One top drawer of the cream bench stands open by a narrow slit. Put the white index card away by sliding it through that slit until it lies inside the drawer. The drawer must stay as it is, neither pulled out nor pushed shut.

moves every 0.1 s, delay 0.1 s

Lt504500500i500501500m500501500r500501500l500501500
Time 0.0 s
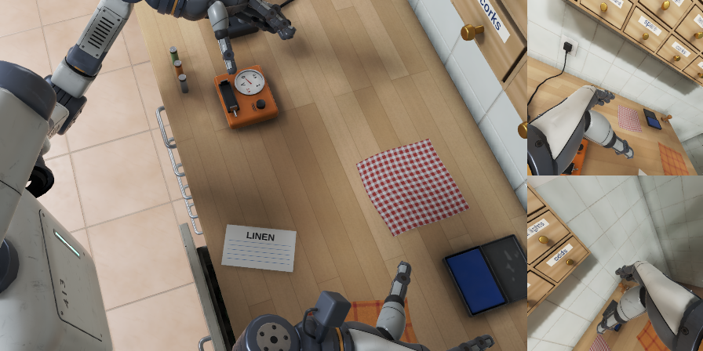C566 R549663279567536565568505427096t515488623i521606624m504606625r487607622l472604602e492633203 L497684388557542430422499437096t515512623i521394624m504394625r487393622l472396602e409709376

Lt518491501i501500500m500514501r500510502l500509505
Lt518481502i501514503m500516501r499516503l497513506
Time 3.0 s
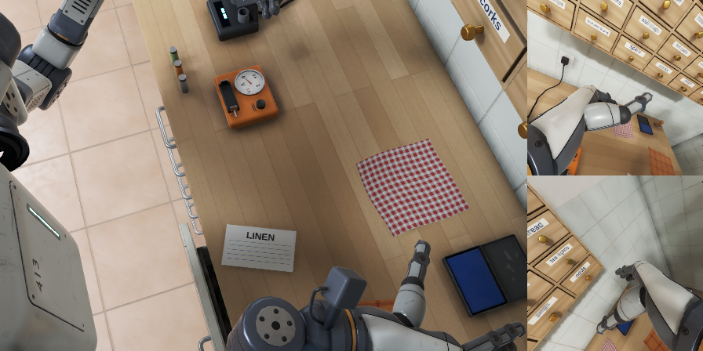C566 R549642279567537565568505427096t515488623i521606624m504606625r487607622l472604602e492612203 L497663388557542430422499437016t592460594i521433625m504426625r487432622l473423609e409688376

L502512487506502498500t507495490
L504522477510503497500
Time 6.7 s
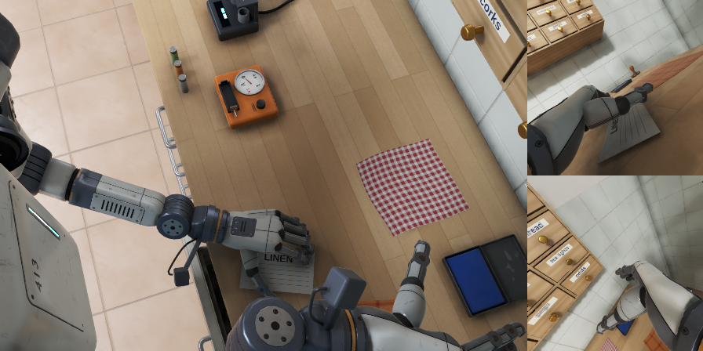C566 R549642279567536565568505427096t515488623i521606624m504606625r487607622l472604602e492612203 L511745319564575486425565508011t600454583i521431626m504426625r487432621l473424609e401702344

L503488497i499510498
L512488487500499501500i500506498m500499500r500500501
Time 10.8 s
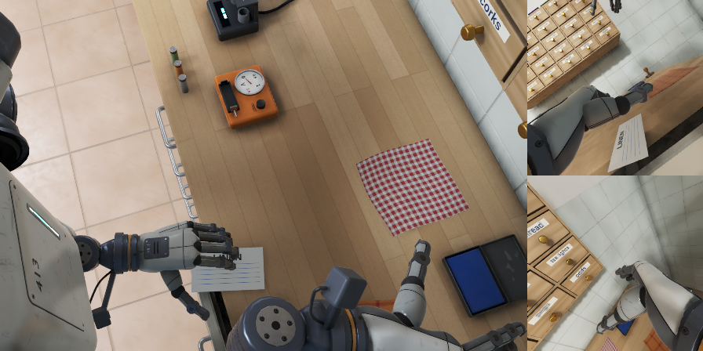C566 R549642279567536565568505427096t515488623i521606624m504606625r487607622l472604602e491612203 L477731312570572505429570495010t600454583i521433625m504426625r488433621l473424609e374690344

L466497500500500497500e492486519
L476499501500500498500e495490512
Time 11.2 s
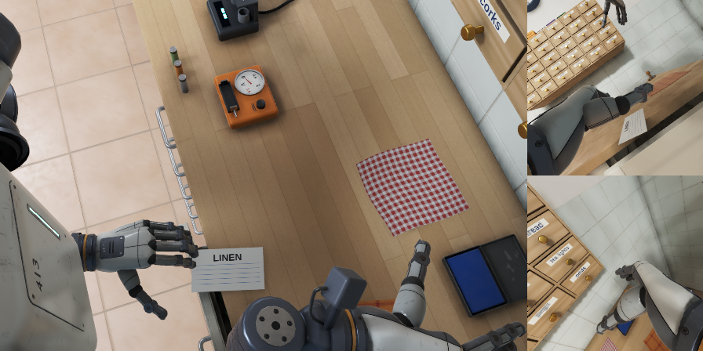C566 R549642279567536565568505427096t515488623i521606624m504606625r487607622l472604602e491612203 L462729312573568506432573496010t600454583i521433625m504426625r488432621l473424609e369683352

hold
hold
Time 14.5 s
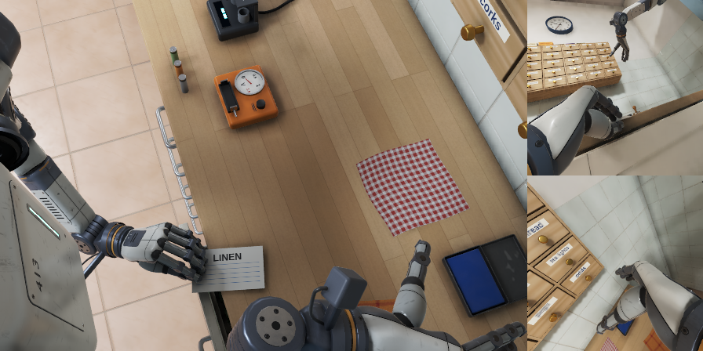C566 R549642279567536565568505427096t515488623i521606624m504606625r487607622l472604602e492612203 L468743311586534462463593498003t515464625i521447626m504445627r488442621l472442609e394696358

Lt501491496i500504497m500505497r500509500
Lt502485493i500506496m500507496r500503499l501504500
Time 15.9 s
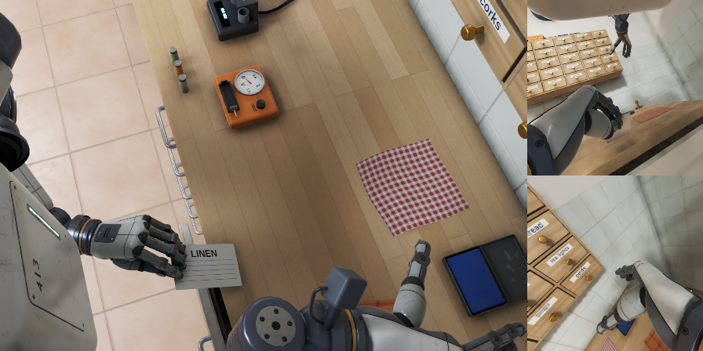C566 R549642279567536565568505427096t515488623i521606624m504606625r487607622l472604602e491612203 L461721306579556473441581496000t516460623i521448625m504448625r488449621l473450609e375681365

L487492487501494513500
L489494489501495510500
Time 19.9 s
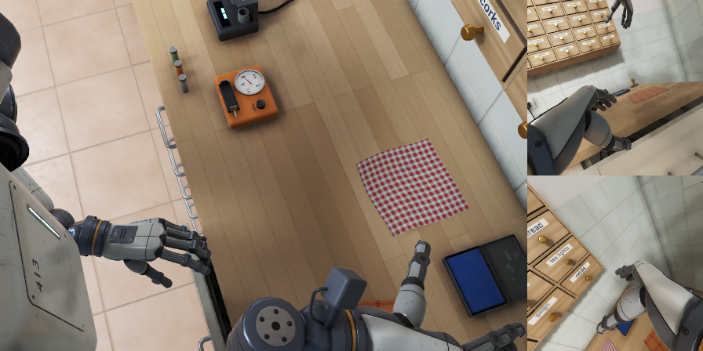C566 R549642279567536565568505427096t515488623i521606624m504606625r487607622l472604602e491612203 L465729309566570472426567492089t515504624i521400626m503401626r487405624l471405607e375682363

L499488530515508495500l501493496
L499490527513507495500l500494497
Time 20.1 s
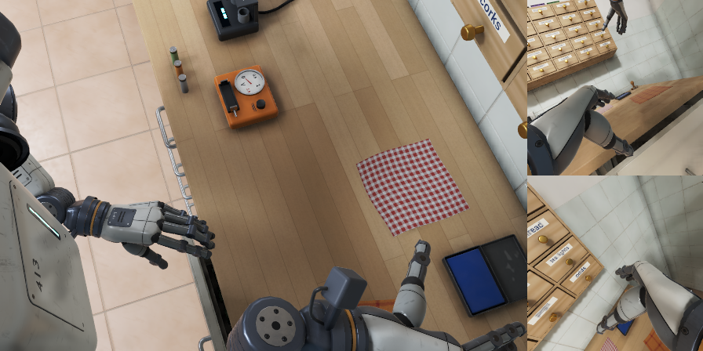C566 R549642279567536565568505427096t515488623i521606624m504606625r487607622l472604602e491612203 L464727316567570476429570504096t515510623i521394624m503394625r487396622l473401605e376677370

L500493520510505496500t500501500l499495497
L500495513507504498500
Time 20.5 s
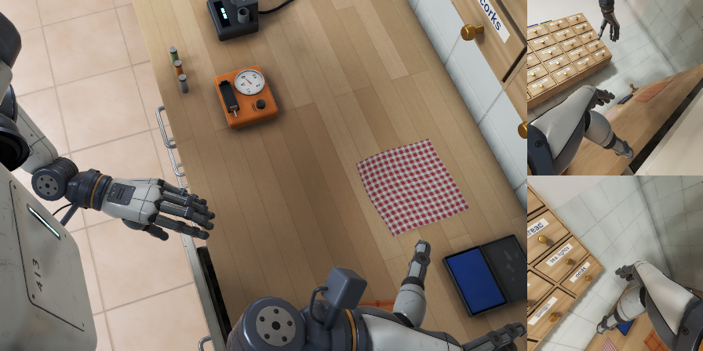C566 R549642279567536565568505427096t515488623i521606624m504606625r487607622l472604602e491612203 L464723324569570480433572519096t515512623i521394624m503394625r487394622l473399604e379669379

hold
hold
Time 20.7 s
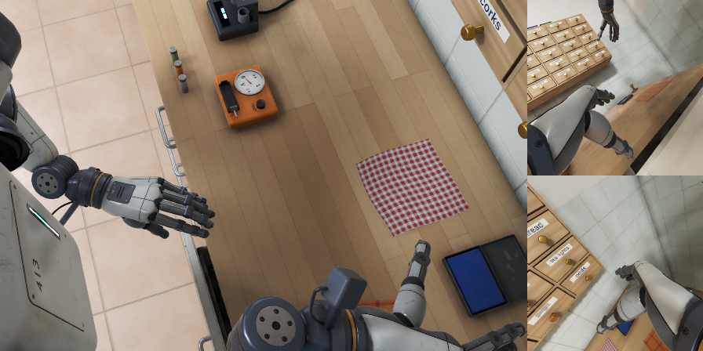C566 R549642279567536565568505427096t515488623i521606624m504606625r487607622l472604602e491612203 L464723324569570481433572520096t515512623i521394624m503394625r487394622l473399604e379668380

hold
hold
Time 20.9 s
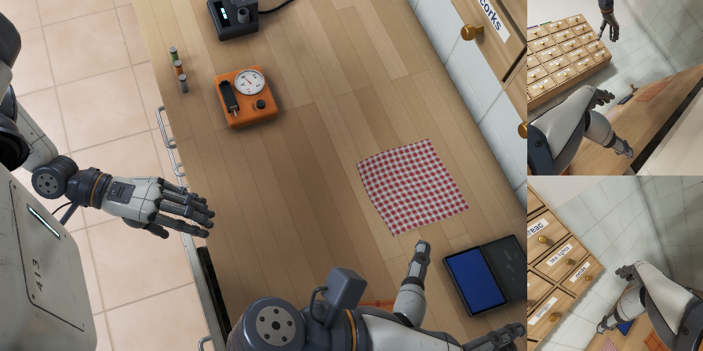C566 R549642279567536565568505427096t515488623i521606624m504606625r487607622l472604602e491612203 L464723324569570481433572520096t515512623i521394624m503394625r487394622l473399604e379669380

hold
hold
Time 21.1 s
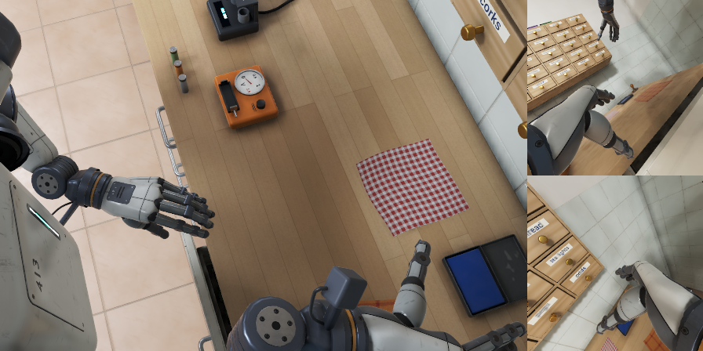C566 R549642279567536565568505427096t515488623i521606624m504606625r487607622l472604602e492612203 L464723324569570481433572519096t515512623i521394624m503394625r487394622l473399604e379669380

hold
hold
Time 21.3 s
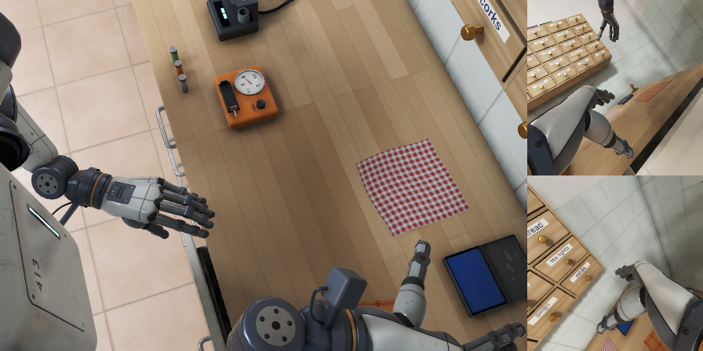C566 R549642279567536565568505427096t515488623i521606624m504606625r487607622l472604602e492612203 L464723324569570481433572519096t515512623i521394624m503394625r487394622l473399604e379669380

done
